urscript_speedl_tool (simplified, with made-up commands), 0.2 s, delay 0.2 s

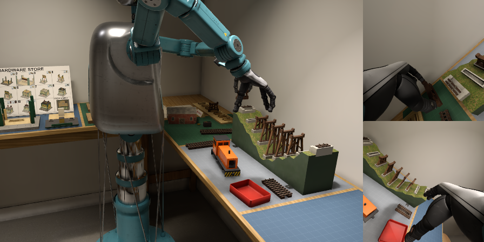R 241 301 1035, 0 100 0, 97 0 24, 96, tips 15 -12 123, 21 106 124, 4 106 125. L 309 359 1558, -1 100 0, -94 -1 -35, 37, tips 15 -10 124, 15 -79 125, 6 -44 63. Base. Camera 608, 1 32 95, 100 -2 0

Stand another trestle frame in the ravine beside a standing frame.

right: speedl(in_tool([0.000, 0.000, 0.000, 0.00, 0.00, 0.00]), a=5)
right: rq_move(0)
right: set_thumb([0.000, 0.000, 0.000])
right: set_index([0.000, 0.000, 0.000])
right: set_middle([0.000, 0.000, 0.000])
left: speedl(in_tool([0.214, 0.006, 0.052, 0.00, 0.00, 0.00]), a=5)
left: rq_move(196)
left: set_thumb([0.000, 0.000, 0.000])
left: set_index([0.000, 0.000, 0.000])
left: set_middle([0.000, -0.005, -0.005])
set_base([0.000, 0.000, 0.00])
